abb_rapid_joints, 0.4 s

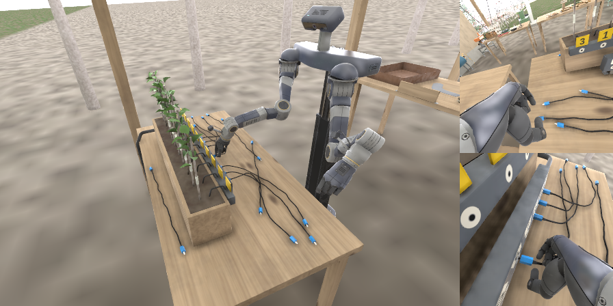R joints -46 61 75 49 -80 -68 109, 625 -90 44, 37 28 -89, -11 -94 -33, 11, tips 17 29 106, 17 65 108, 6 44 73, -10 41 62, -22 40 57. L joints 56 44 6 84 32 -104 -21, 423 543 219, 10 -28 -95, -94 -34 0, 16, tips 17 -25 107, 17 -68 107, 7 -44 74, -10 -40 66, -21 -39 59. Torso joints 687. Base. Camera 990 1062 854, -30 -78 -55, -92 39 -5
T_ROB_R: MoveAbsJ [-45.6,61.0,75.1,49.2,-79.7,-68.1,109.4], vmax, fine, tool0;
T_ROB_R: g_MoveTo 11.1;
T_ROB_R: Set_thumb [17.1,28.5,106.3];
T_ROB_R: Set_index [17.4,65.5,107.7];
T_ROB_R: Set_middle [6.3,43.7,72.8];
T_ROB_R: Set_ring [-9.7,40.9,62.4];
T_ROB_R: Set_little [-21.9,39.7,57.2];
T_ROB_L: MoveAbsJ [56.3,43.6,5.8,84.0,32.4,-104.0,-20.9], vmax, fine, tool0;
T_ROB_L: g_MoveTo 15.7;
T_ROB_L: Set_thumb [17.0,-25.4,106.6];
T_ROB_L: Set_index [17.3,-68.1,107.4];
T_ROB_L: Set_middle [6.7,-43.9,74.0];
T_ROB_L: Set_ring [-9.6,-40.5,65.7];
T_ROB_L: Set_little [-21.5,-39.3,59.3];
Set_torso [686.5];
Set_base [0.0,0.0,0.0];

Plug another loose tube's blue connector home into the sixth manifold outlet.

T_ROB_R: MoveAbsJ [-45.6,60.9,75.1,49.3,-79.7,-68.1,109.4], vmax, fine, tool0;
T_ROB_R: g_MoveTo 5.3;
T_ROB_R: Set_thumb [17.1,33.1,106.3];
T_ROB_R: Set_index [17.4,60.9,107.6];
T_ROB_R: Set_middle [6.3,43.2,73.6];
T_ROB_R: Set_ring [-9.7,39.9,65.7];
T_ROB_R: Set_little [-21.2,39.4,58.6];
T_ROB_L: g_MoveTo 15.8;
T_ROB_L: Set_thumb [17.2,-25.8,106.7];
T_ROB_L: Set_index [17.4,-68.2,107.3];
T_ROB_L: Set_middle [6.7,-43.9,74.1];
T_ROB_L: Set_ring [-9.7,-40.7,64.9];
T_ROB_L: Set_little [-21.3,-39.5,59.3];
